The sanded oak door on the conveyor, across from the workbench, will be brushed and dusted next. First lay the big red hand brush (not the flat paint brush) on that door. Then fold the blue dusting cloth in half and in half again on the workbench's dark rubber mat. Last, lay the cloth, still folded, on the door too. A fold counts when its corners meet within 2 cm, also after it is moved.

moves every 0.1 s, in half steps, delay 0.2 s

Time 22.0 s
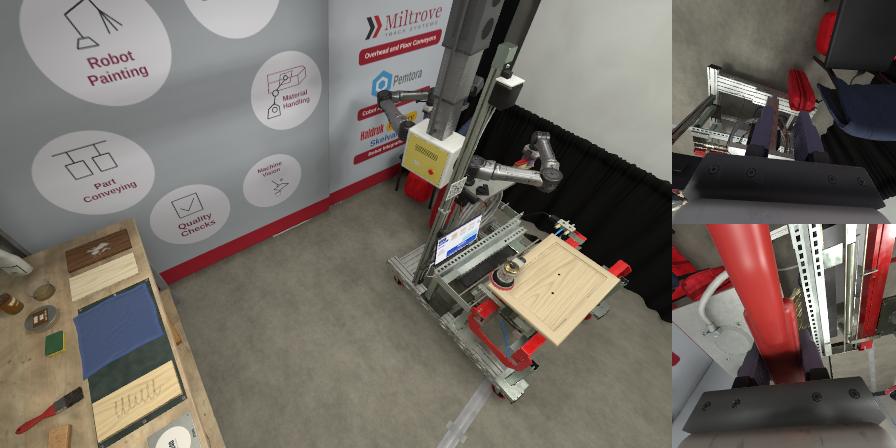C549 R794811648500600499543500410036e776775569 L660809772500600500573500569027e580778779

R524516393500526500500
R519516391500526500500
R514514390498526501500
R511514392498524501500
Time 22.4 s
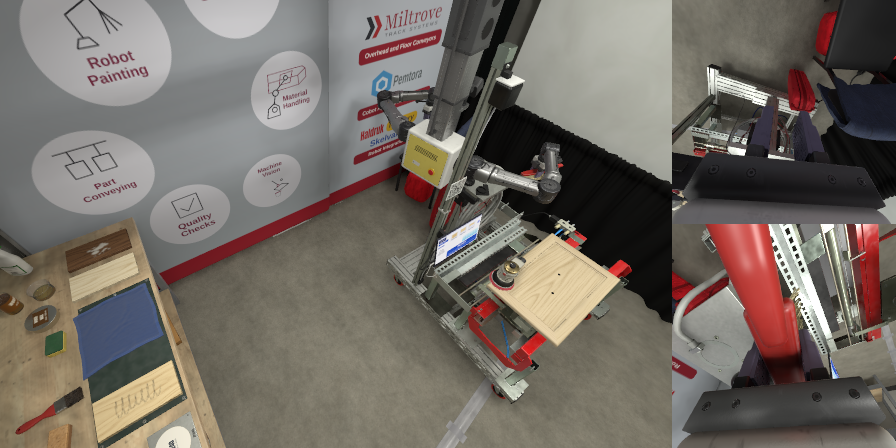C549 R800815626500600500525500403036e767779552 L660809772500600500573500569027e580778779

R508514391499524498500
R503514391499524498500
R500514388500524500500
R498514389500524500500
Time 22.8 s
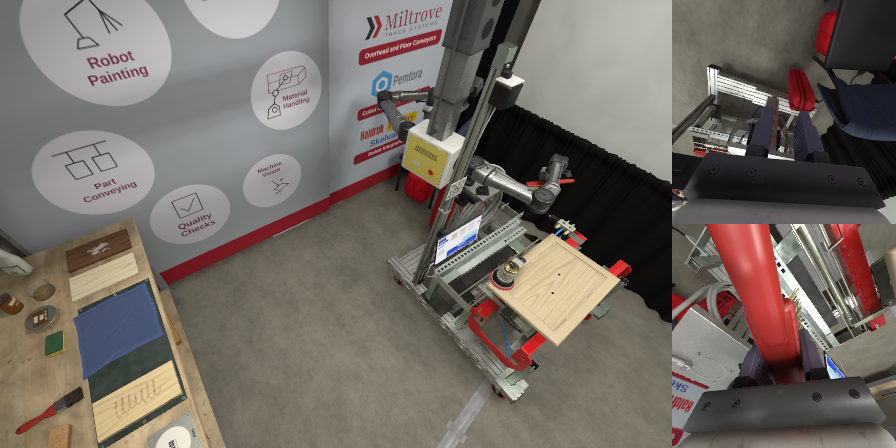C549 R803818603500600500507500400036e755782537 L660809772500600500573500569027e580778779

R499514391500524500500
R499514391500524500500
R501514390500524500500
R498514389500524500500e446512472
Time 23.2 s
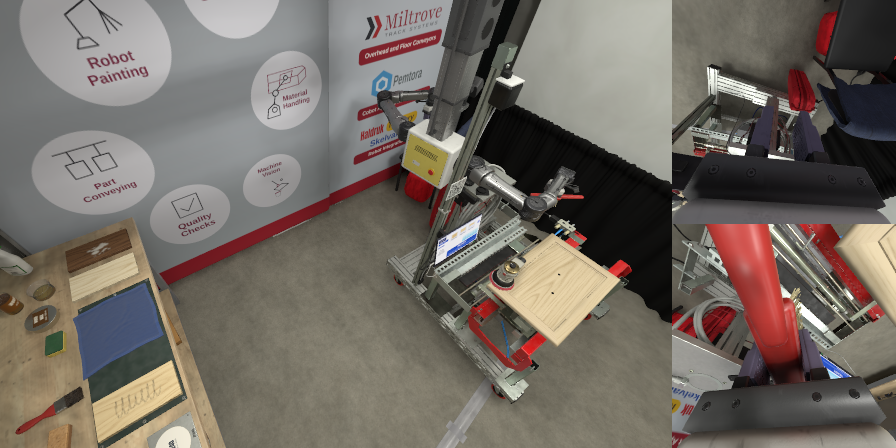C549 R802821582500600500491500400036e741783526 L660809772500600500573500569027e580778779

R494514391498524501500
R490514390497524499500
R486514390499524498500
R481512390500524500500
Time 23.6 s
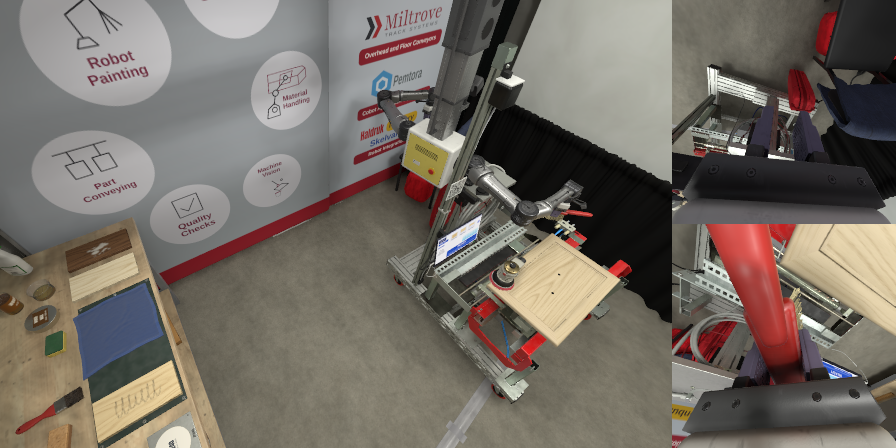C549 R802825556500600500471500404036e729785520 L660809772500600500573500569027e580777779

R476514393500524500500e451508483
R472514394500524500500e451510485
R466514395500524500500e452508486
R466512395498524501500e456504489
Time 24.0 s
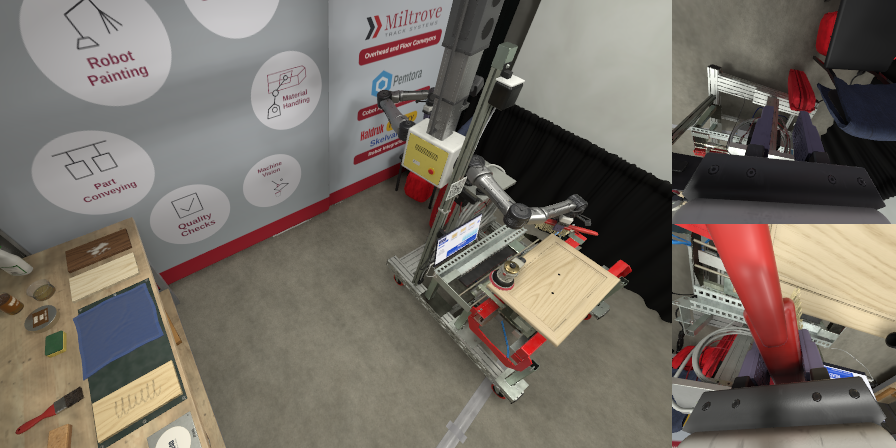C549 R799828535500600500457500410036e718786515 L660809772500600500573500569027e580777779

R466514397497524499500e465504491
R466514397499524498500e466506493
R466514395500524500500e476504495
R466514395498522501500
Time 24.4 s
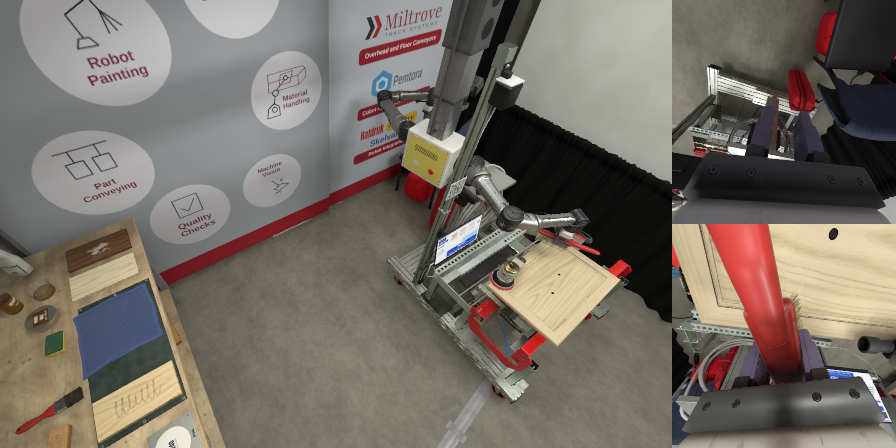C549 R792831513500600500442500419036e710787513 L660809772500600500573500569027e580777779

R466514395498522501500
R466516397500524500500
R471524406500524500500
R479540435497516499500
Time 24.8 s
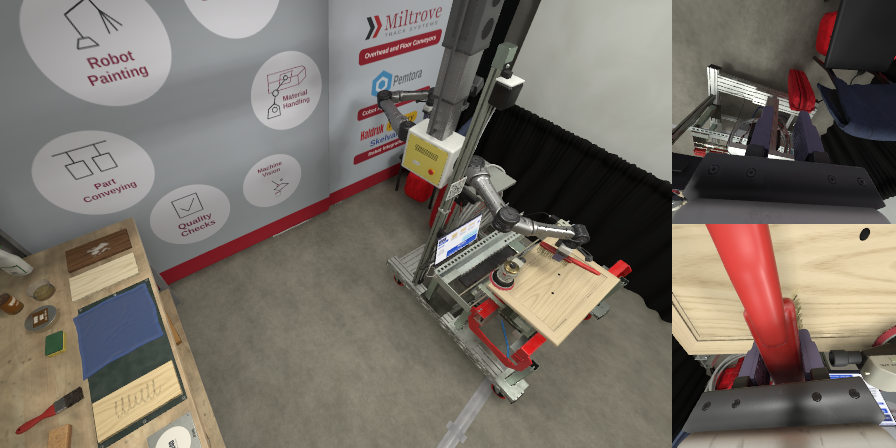C549 R785834491500600500429500430036e706788512 L660809772500600500573500569027e580778779

R491554465
R497558488
R502552499500500500500
R503530501
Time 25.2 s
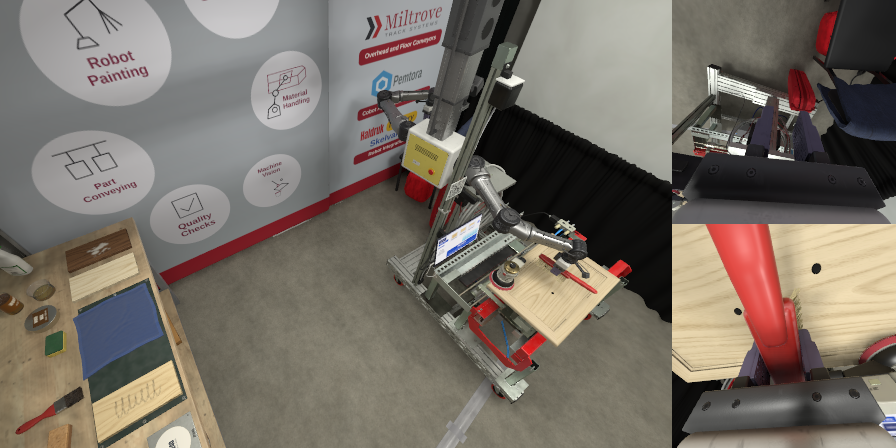C549 R779843473500600500420500441036e707791513 L660809772500600500573500569027e580778779

hold
hold
hold
hold
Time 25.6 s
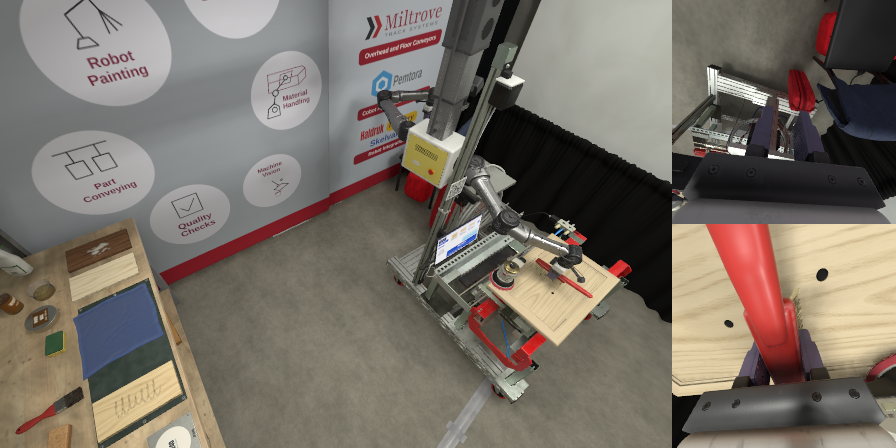C549 R779851473500600500420500441036e709794513 L660809772500600500573500569027e580777779

R500502500
R500508500
R499510498
R502510499
R502510499
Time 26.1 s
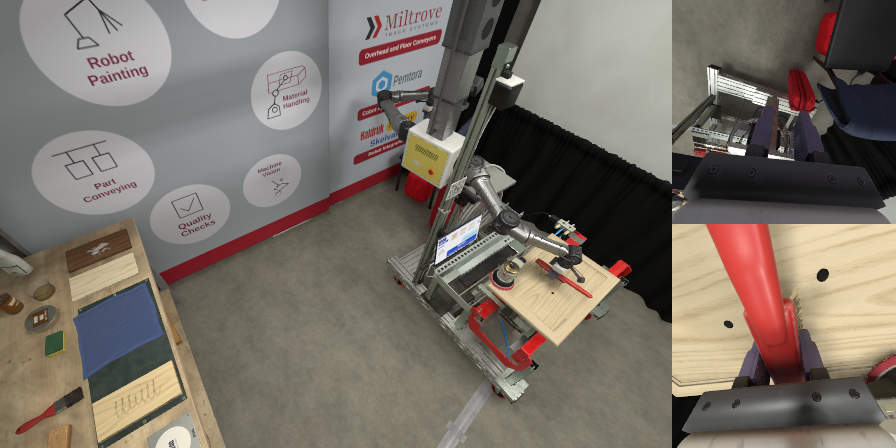C549 R779851473500600500420500441036e709795513 L660809772500600500573500569027e580778779

R500510500
R500510500
R500510500
R502510499
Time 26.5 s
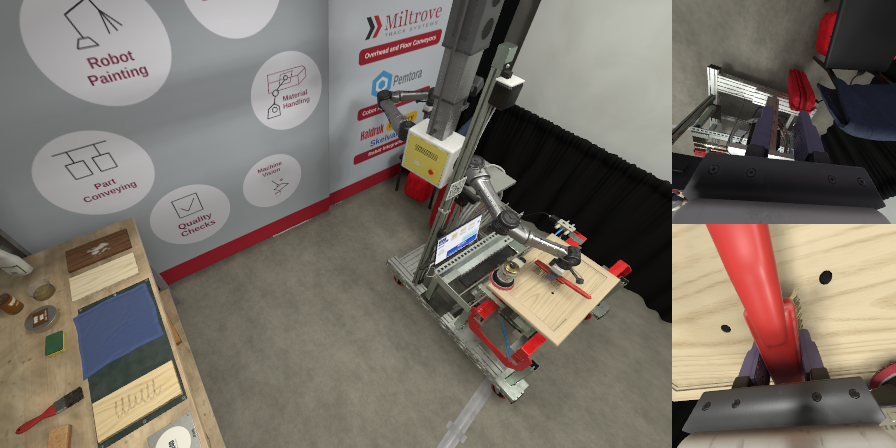C549 R779854473500600500420500440036e709796514 L660809772500600500573500569027e580778779

R500498500
hold
hold
hold
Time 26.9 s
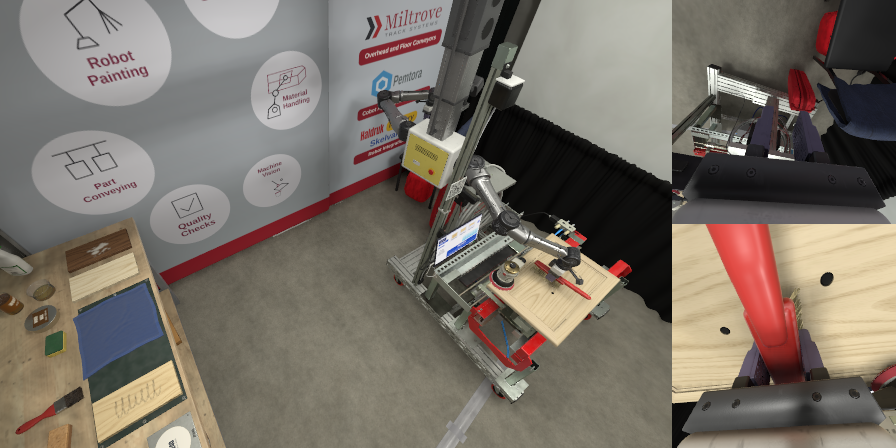C549 R779855473500600500420500441036e709796514 L661809772500600500573500569027e580778779

hold
hold
R500500500500500500532
hold
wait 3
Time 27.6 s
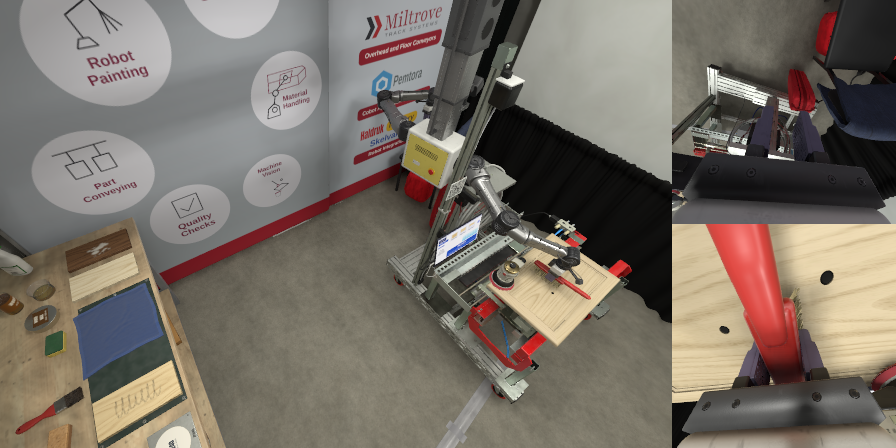C549 R779855473500600500420500441036e709796514 L660809772500600500573500569027e580777779

hold
hold
hold
R500496500
